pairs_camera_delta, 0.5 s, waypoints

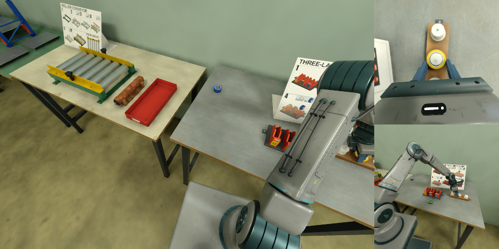R 736 128 683, 44 63 64, -31 78 -55, 47. Base. Camera 665, 0 -59 -81

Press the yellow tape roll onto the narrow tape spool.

position x=-8 y=-19 z=-22 rotation rx=+1.2 ry=-2.4 rz=+2.4 grip=-10 | base forward=+0 left=+0 turn_left=+0.0
